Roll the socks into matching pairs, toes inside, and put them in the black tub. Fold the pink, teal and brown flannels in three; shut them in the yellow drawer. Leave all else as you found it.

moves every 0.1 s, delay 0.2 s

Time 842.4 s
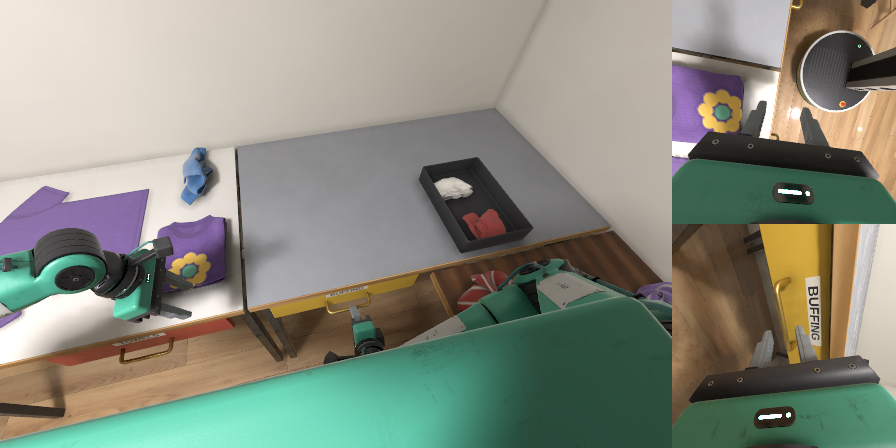C554 R513693315481558579487418556036e602626305 L427640305533594509524501403051e341570239 E488554

R508485495491500498500
R510484496490500498504
R512483497490500497500
R514483498490500497504
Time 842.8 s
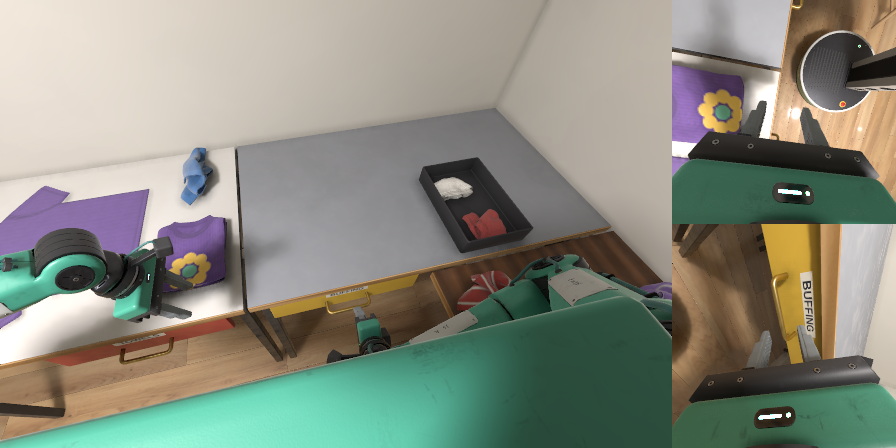C554 R516687312482567572485426565043e607623305 L427640305533594509524501403051e341570239 E488554

R516482500490500498500e517479508
R518482500490500498503e518477508
R518481501491500498500e519476506
R517482502491500498500
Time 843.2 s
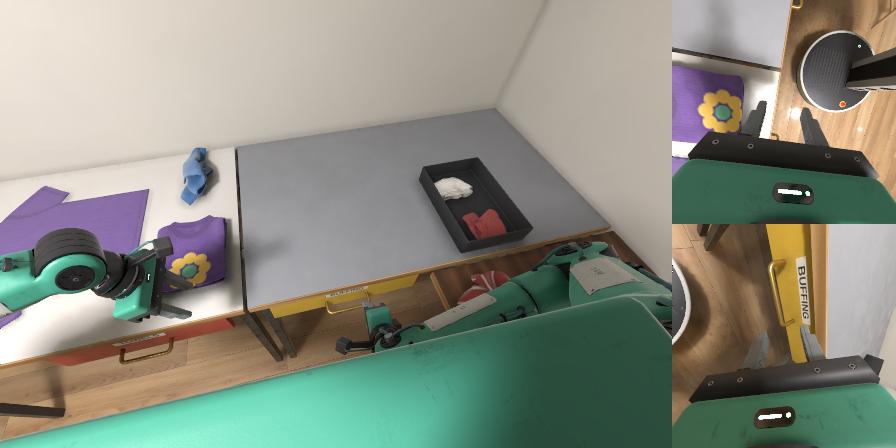C554 R521681311485577562482436575047e614616308 L427640305533594509524501403051e341570239 E488554

R511488501
R505495500498500499500
R501499499
hold
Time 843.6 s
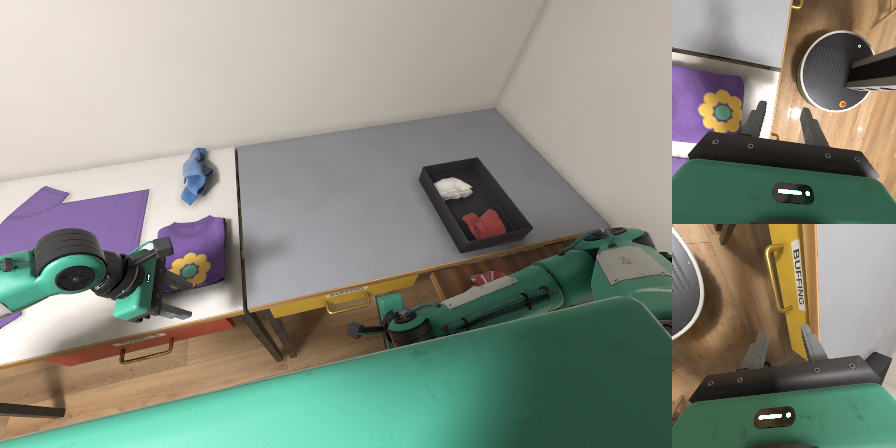C554 R527674312487584553480446582050e621607310 L427640305533594509524501403051e341570239 E488554

hold
hold
hold
hold
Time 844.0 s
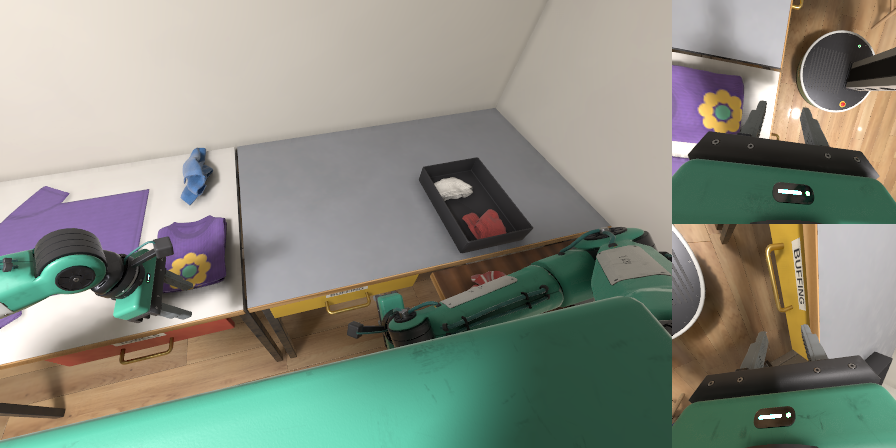C554 R527674312488584552480446582050e621607310 L427640305533594509524501403051e341570239 E488554

hold
hold
hold
hold
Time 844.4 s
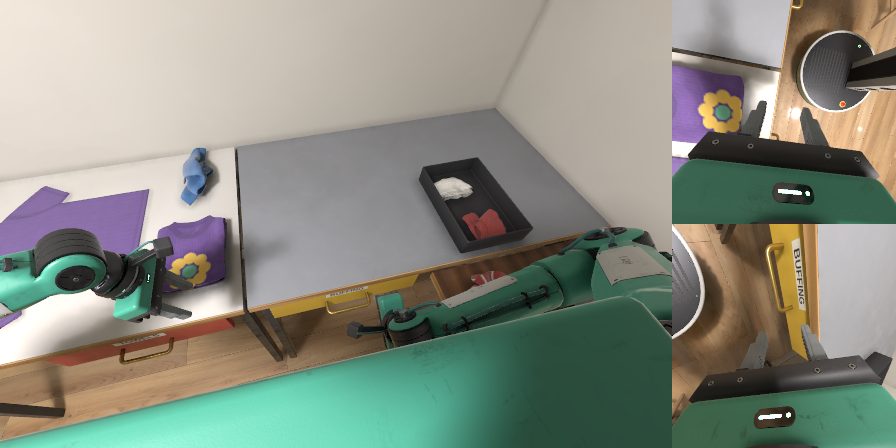C554 R527674312488584552480446582050e621607310 L427640305533594509524501403051e341570239 E488554

hold
hold
hold
hold
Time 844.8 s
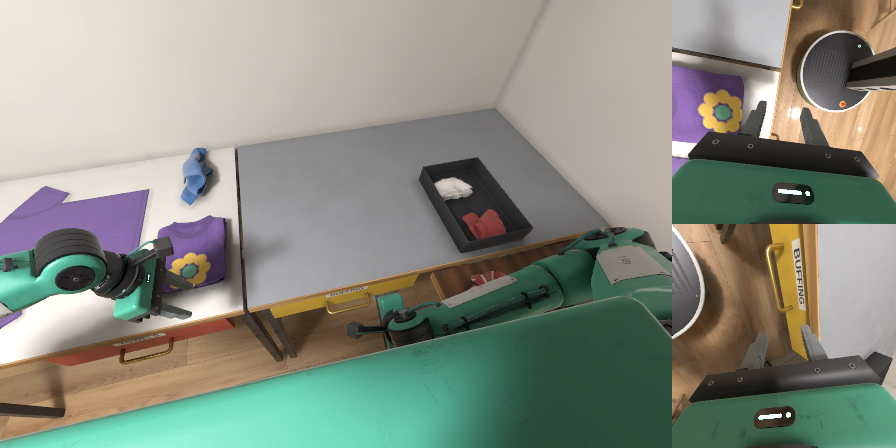C554 R527674312488584552480446582050e621607310 L427640305533594509524501403051e341570239 E488554

done
